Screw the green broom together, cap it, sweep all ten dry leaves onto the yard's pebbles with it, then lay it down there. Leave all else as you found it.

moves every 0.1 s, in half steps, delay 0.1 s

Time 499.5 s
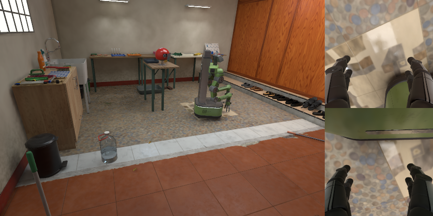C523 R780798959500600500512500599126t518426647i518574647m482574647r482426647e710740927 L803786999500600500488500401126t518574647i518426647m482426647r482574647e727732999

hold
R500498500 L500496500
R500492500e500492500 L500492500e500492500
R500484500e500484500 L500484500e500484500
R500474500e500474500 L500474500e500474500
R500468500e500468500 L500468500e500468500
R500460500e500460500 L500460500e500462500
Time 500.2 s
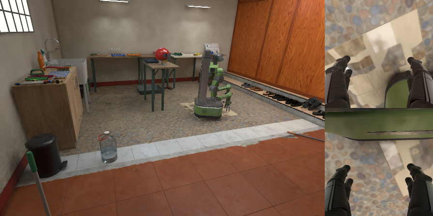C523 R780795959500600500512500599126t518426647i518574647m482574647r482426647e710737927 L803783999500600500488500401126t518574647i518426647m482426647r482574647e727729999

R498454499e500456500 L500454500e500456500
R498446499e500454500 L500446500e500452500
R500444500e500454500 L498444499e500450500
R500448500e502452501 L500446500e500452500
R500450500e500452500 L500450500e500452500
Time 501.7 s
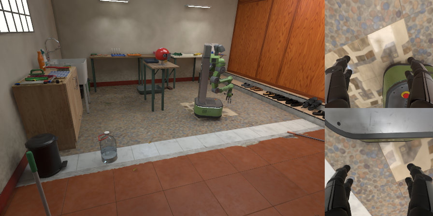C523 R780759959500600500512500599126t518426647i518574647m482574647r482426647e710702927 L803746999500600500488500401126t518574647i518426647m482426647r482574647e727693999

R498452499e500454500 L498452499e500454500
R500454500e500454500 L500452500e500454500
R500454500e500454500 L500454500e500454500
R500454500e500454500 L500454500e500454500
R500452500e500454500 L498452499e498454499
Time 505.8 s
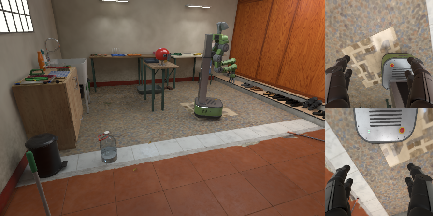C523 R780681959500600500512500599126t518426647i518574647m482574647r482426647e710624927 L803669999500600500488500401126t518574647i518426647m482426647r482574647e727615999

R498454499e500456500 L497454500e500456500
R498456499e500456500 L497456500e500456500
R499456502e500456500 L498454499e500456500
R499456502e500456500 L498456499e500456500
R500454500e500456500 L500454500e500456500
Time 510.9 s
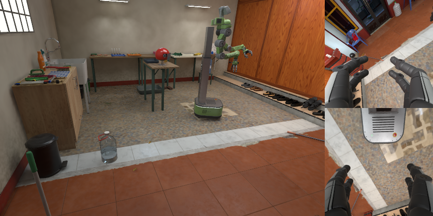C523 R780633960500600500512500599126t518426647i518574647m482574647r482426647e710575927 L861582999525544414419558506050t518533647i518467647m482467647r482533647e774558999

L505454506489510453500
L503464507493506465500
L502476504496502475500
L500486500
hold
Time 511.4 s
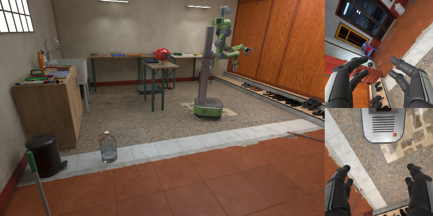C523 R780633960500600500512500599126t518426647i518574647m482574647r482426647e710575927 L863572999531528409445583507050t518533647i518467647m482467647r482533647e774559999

hold
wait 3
L495498497
hold
hold
hold
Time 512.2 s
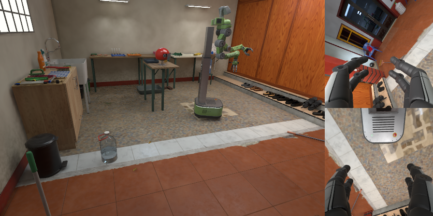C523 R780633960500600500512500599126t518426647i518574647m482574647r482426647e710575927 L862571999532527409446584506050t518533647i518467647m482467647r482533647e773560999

hold
R505498493498498496500
R513498485493494493500
R524498473488488489500
R536496464484482484500
R548492453478476479500
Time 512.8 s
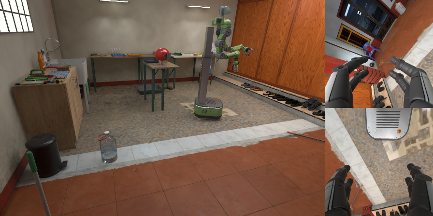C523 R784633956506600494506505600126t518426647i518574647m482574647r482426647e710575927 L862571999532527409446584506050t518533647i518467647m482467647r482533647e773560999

R558484443471472475500
R568476433464466474500
R575464426457462471500e502492501
R582450421447456472500e502486501 Le503502502
R585434419438450473500e502488501
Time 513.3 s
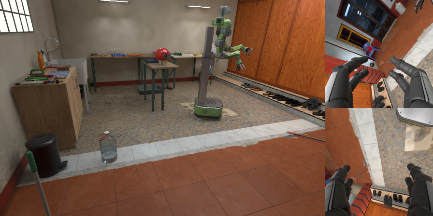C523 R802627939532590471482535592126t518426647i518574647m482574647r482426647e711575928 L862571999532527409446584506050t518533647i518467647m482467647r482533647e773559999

R587420420430446474500e502492501
R590398426420444477500
R587382437410444482500
R584368452397442485500
R580358471388442491500
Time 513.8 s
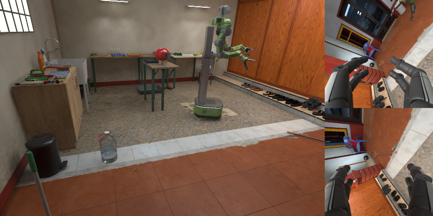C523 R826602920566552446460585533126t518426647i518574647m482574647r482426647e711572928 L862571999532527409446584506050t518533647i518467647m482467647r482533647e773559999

R572352495379444497500
R566352525372448500500
R559362552367450500500
R552374579366454502500
R544390600368456502500
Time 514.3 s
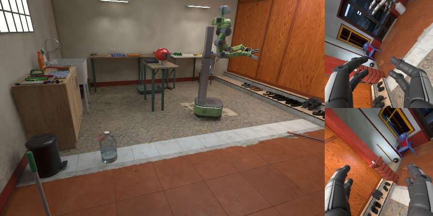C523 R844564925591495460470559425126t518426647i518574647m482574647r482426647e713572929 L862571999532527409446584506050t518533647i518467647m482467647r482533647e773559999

R537404617374458498500
R530420627377458496500
R520436633386458494500
R510448633394458493500
R501460626398458491500e530466507
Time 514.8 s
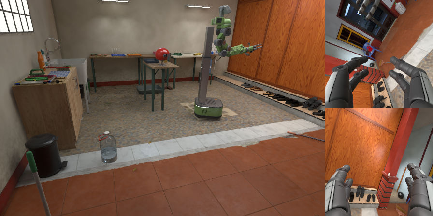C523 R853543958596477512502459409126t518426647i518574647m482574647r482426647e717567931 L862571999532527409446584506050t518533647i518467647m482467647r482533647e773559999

R493472613404460490500e533484509
R492490597403464494500
R486494581406466494500 L498496499
R482508559409468494500
R482514536410472495500
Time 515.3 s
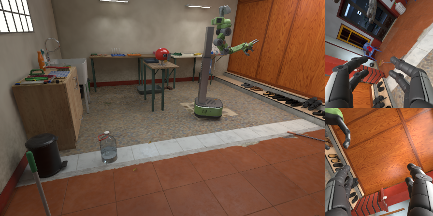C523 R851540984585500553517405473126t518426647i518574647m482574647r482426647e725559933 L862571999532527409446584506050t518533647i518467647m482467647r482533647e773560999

R482520514412476496500
R483522493416480497500e531484508
R485522477420482499500e531486508
R486520461423486501500
R486514448427490502500
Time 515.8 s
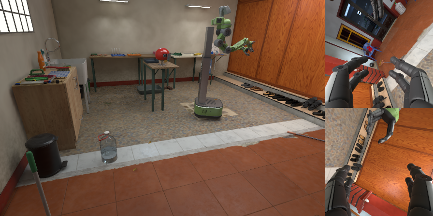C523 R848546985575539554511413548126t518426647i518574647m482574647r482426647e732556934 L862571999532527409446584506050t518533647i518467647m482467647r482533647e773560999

R484512440430492504500
R483504434435494505500e523482506
R484498430439496506500e523486506
R482494428445498508500e521486505
R481490430450500508500e518484506
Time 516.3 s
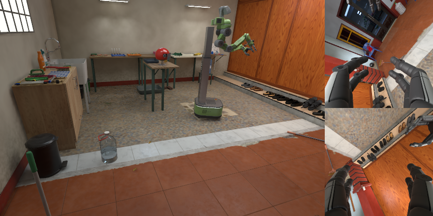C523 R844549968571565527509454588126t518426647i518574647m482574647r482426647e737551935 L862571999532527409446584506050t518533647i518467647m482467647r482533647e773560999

R481488434455500507500
R480486442463500508500
R481486447467502508500
R482484453471502506500
R485486462477502505500
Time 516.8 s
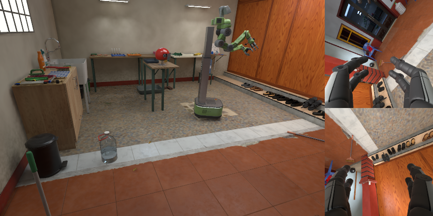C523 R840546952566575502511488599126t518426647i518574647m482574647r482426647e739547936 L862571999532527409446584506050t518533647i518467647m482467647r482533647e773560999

R489488470484502506500e509496501
R491494479489502505500e509498501
R494496488e504500501
Re502500501
R497498498498500499500
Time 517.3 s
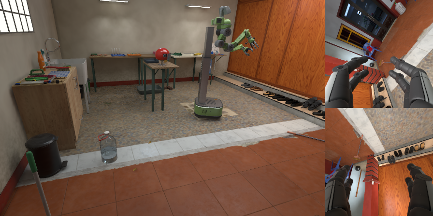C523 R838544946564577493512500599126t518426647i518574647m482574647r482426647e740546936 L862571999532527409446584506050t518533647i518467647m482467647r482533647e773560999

hold
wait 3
R497498498
R495498497
hold
hold
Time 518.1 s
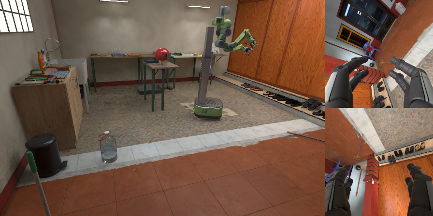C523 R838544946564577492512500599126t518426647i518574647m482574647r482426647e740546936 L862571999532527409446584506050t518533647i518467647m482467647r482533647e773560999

hold
B500499499
B501493491
B503484479
R497500493 B505473465
L498496486501502498500 B506462453
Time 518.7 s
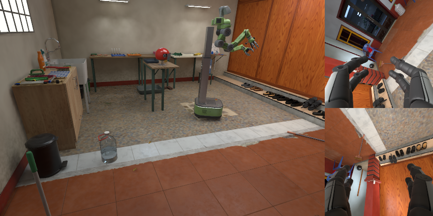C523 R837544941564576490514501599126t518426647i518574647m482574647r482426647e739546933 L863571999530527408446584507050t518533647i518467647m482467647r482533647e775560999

B506453442
B507446432
B507441425
B507438421
B507437420
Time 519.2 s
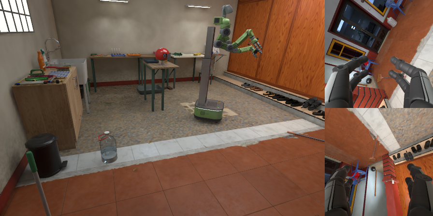C523 R824544888560577477535500594126t518426647i518574647m482574647r482426647e727546902 L867571961509527404449584519050t518533647i518467647m482467647r482533647e786560999

B507437420
B507440424
B507444429
B507450436
B506457446
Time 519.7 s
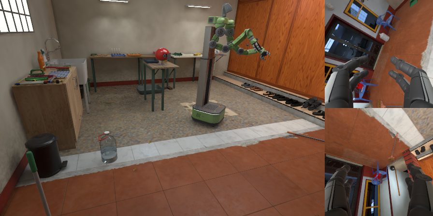C523 R791544827552577462559500581126t518426647i518574647m482574647r482426647e702546867 L853571885482527405457584532050t518533647i518467647m482467647r482533647e787560950

B504467458
B503478471
B502489485
B502494492
B502490487
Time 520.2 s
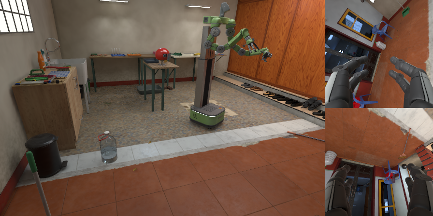C523 R768544800546577455570500572126t518426647i518574647m482574647r482426647e686546853 L837571850470527409462584538050t518533647i518467647m482467647r482533647e782560924

B503480474
B505469461
B506458449
B507450438
B507443430
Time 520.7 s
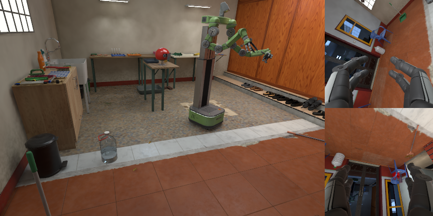C523 R752544785541577450577501564126t518426647i518574647m482574647r482426647e673546844 L825571827460527412465584541050t518533647i518467647m482467647r482533647e775560904

B507440424
B507437420
B507437419
B507437421
B507440425
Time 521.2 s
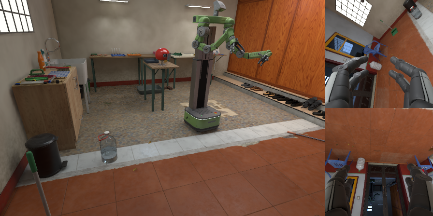C523 R694544748526577441591500541126t518426647i518574647m482574647r482426647e635546826 L776571768438527426478584549050t518533647i518467647m482467647r482533647e750560857

B507445431
B506452439
B505460449
B504469460
B503480474
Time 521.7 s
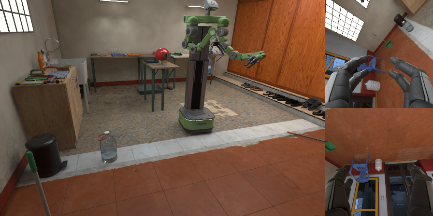C523 R636544729512577437598500519126t518426647i518574647m482574647r482426647e599546820 L721571730423528443490584553050t518533647i518467647m482467647r482533647e717560822

B502491487
B503495494
B507492490
B512483482
B518475472
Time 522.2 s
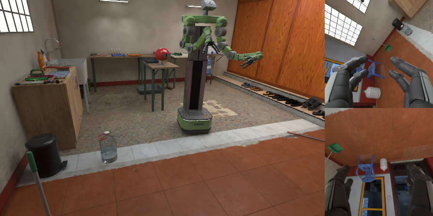C523 R624544727508576436599501513126t518426647i518574647m482574647r482426647e590546819 L709571723419527447493584553050t518533647i518467647m482467647r482533647e708560814

B523466463
B528459455
B531453449
B534449444
B536445439
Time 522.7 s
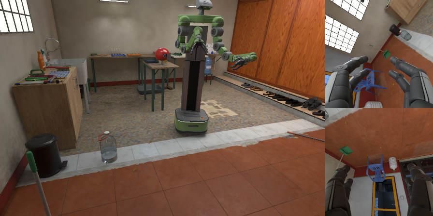C523 R587544714499577436600500499126t518426647i518574647m482574647r482426647e567546810 L670571698413527459501584554050t518533647i518467647m482467647r482533647e684560790

B538442435
B540440433
B540438432
B540438433
B539440434
